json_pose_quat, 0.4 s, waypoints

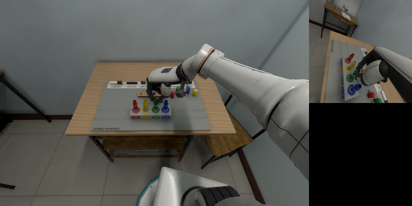R 422 273 956, 2 9 -100, 32 94 9, 0, tips 30 52 176, 31 86 181, 8 51 102, -13 47 96, -28 48 88. Camera 14 177 1435, 61 16 -77, 26 -97 0
{"arm": {"position": [0.422, 0.273, 0.956], "rotation": [0.003, 0.164, 0.985, 0.048], "gripper": 0.000, "thumb": [0.030, 0.052, 0.176], "index": [0.031, 0.086, 0.181], "middle": [0.008, 0.051, 0.102], "ring": [-0.013, 0.047, 0.096], "little": [-0.028, 0.048, 0.088]}}

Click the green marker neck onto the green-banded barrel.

{"arm": {"position": [0.424, 0.271, 0.950], "rotation": [-0.007, 0.163, 0.982, 0.096], "thumb": [0.031, 0.062, 0.173], "index": [0.030, 0.077, 0.179], "middle": [0.008, 0.051, 0.103], "ring": [-0.013, 0.047, 0.095], "little": [-0.026, 0.049, 0.088]}}
